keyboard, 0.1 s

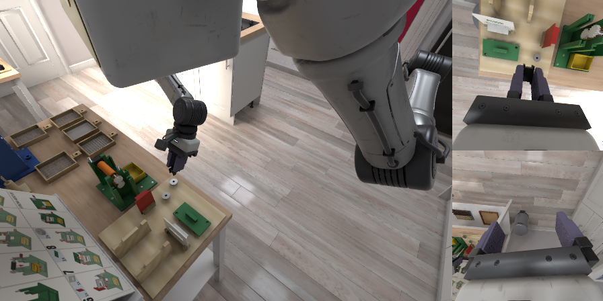R 476 406 518, -2 100 7, 91 5 -41, 94. L -142 528 445, -29 88 -37, -78 0 62, 18. Base. Camera 721, 2 72 69, 100 -3 0

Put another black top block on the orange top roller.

L> a23 w2 x18
